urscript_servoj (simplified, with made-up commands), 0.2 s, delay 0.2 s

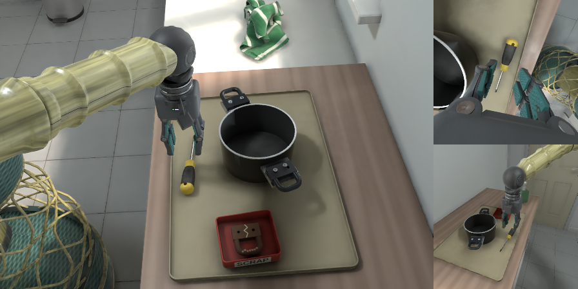R joints 131 27 59 111 121 70 -27, 642 -13 101, 1 0 -100, -99 -10 -1, 45. Torso joints 434. Camera 845 -688 836, -13 67 -73, 99 14 -5
servoj([2.2788, 0.4695, 1.0355, 1.9380, 2.1145, 1.2300, -0.4704])
rq_move(152)
set_torso([0.434])

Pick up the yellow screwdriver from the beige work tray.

servoj([2.2724, 0.4775, 1.0273, 1.9444, 2.1039, 1.2220, -0.4728])
rq_move(175)
